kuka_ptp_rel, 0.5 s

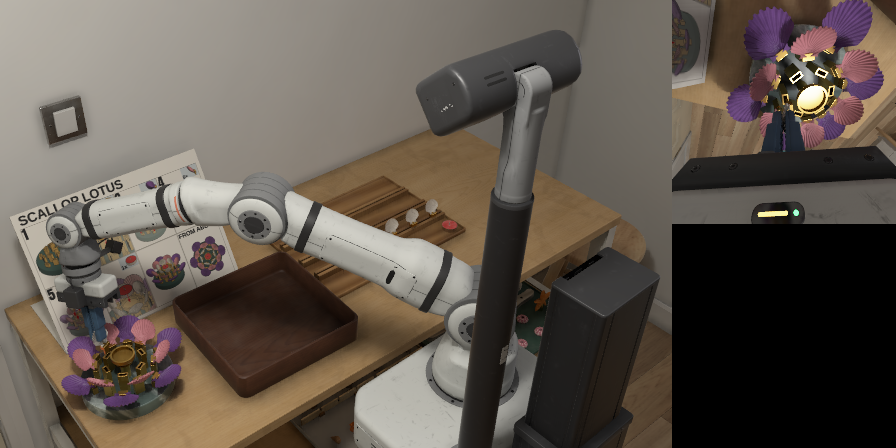R joints -38 63 47 12 78 97, 587 468 122, -24 8 -97, -87 -47 17, 3. Torso joints 512. Base. Camera -575 844 1205, 62 -52 -59, -64 -77 0

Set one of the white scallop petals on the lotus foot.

PTP_REL {A1 -0.05, A2 -0.50, A3 1.43, A4 -0.19, A5 -1.40, A6 0.33}
GRIP(0.1)
